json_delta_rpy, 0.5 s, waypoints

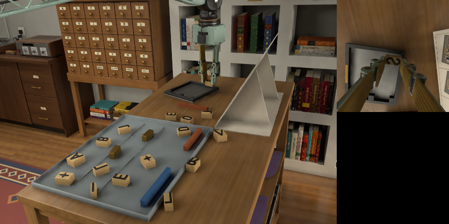R 903 -670 65, 0 0 -100, -33 -94 0, 41. Camera -442 -1117 533, 82 40 -41, 42 -91 -6

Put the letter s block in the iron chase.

{"arm": {"position": {"x": 1.9, "y": -2.1, "z": -20.9}, "rotation": {"roll": -0.1, "pitch": -0.1, "yaw": 0.0}, "grip": 0.21}}
